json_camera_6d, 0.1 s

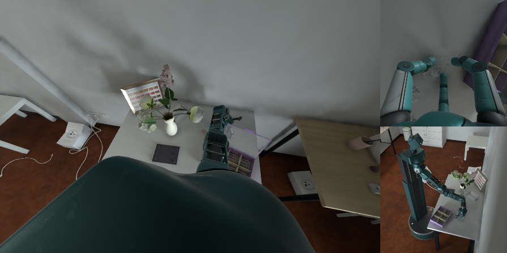R 258 59 890, 22 81 55, -53 57 -63, 37, tips 0 -27 153, 23 13 153, -23 13 153. Base. Head 38 58. Camera 809, 0 -53 -85
{"arm": {"position": [0.258, 0.059, 0.890], "rotation": [0.818, 0.150, -0.555, -0.530, 0.572, -0.626], "gripper": 0.037, "thumb": [0.000, -0.027, 0.153], "index": [0.023, 0.013, 0.153], "middle": [-0.023, 0.013, 0.153]}, "base": [0.000, 0.000, 0.000], "head": [0.665, 1.013]}

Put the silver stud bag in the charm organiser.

{"arm": {"position": [0.258, 0.059, 0.892], "rotation": [0.818, 0.150, -0.555, -0.530, 0.572, -0.626], "gripper": 0.018, "thumb": [0.000, -0.015, 0.153], "index": [0.013, 0.007, 0.153], "middle": [-0.013, 0.007, 0.153]}, "base": [0.000, 0.000, 0.000], "head": [0.664, 1.013]}
